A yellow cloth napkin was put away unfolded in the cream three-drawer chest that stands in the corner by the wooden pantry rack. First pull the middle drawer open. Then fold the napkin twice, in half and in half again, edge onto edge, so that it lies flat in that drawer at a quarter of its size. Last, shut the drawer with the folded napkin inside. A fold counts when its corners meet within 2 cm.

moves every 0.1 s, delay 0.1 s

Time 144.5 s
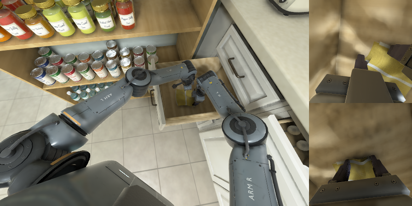C569 R573684325503600500489501401060e565582257 L562683353526594521511519402000e481592307 E531569

R499502494 L499502499
R498502494499500500492
R499502494
R499502494
R499502493
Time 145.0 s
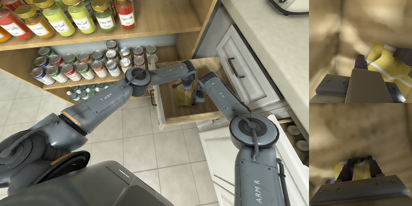C569 R573684323503600500489500401045e569581256 L562683353526594521512519402000e481592307 E531569

R499502493
hold
hold
R500502497
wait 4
L501502501501501499500
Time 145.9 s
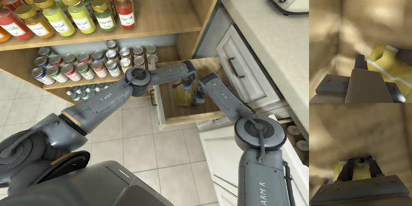C569 R573684322503600500489500401045e571580255 L562683353526594521512519402000e481592307 E531569

L502502504502501499500
L503502506502500498500
L504501507503500498500
L503501507503501498500
L503502505502501498500
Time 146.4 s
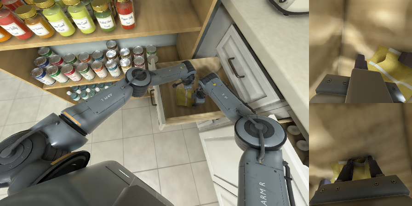C569 R573684322503600500489500401045e571580255 L564683356530592524511522403000e481592307 E531569

L501502503
hold
L499502501501500500500
hold
hold
hold
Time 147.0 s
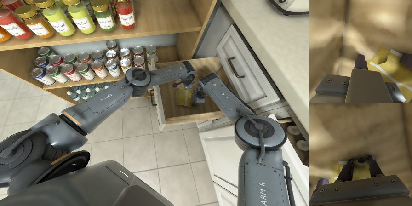C569 R573684322503600500489500401045e571580255 L564683356531592525511523403000e481592307 E531569

R500501498500500500509
R500501498500500500517
R500501500
R500502502499500499526
R500502504
R499501505500500500514
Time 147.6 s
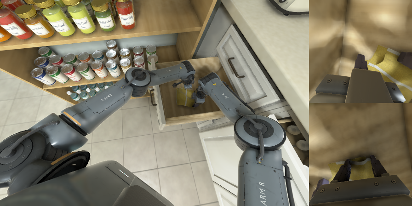C569 R573684322504600500489500401070e569581256 L564683357531592525511523403000e481592307 E531569

R500502504
R500502504499500500508
R500501504
R500502504
R500502504
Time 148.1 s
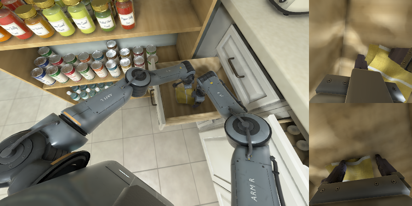C569 R573684325504600500489500401087e564583257 L564683357531592525511523403000e481592307 E531569

R500501503
R499499502
R500497500
R500491498
R500484497
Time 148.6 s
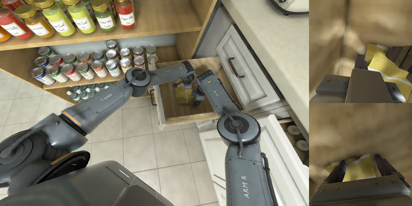C569 R573683326504600499489500401087e563582258 L564683357531592525511523403000e481592307 E531569

R501479496
R501479494
R501483493
R500488495
R500493497
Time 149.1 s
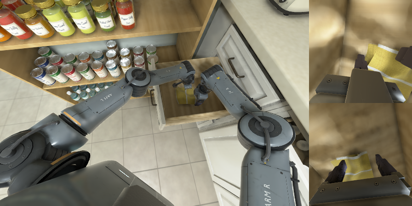C569 R574673324504600500489500401087e571573255 L564683357531592525511523403000e481592307 E531569

hold
hold
hold
R499501500500500500460 L502502500500500499500
R499501500500500500460 L504501500501500498500
R500500500500500500460 L507501500501501497500
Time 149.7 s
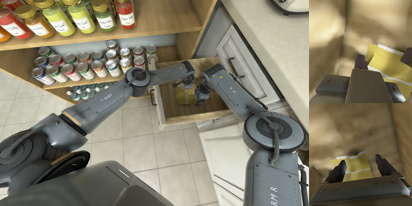C569 R574672323504600499489500401087e572573255 L565683357532591526511523403000e481593307 E531569

L509501501501501496500
R500500499500500500460 L510501501501501496500
R500500499500500500460 L510501501501501496500
R500500500500500500469 L510501500501501496500
L509501500501501496500
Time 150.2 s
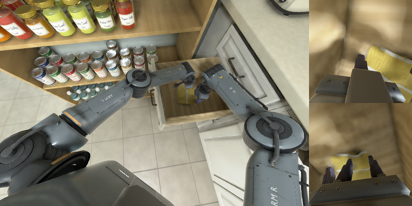C569 R574672323504600499489500401035e572573255 L570683358538588527511524404000e481594306 E531569

L508501501500501496500
L506501501500501497500
L504501500
hold
hold
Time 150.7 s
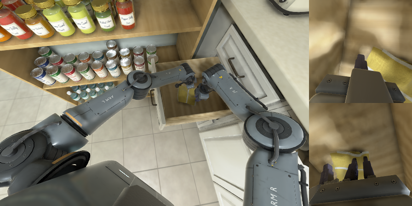C569 R574672323504600499489500401019e572573255 L573683358543586527511524404000e482595305 E531569

hold
L499496500e497494505
L498491500499500500500
R500500501500498500500 L496485500498500501500
R500499502500496499500 L494482499498500502500
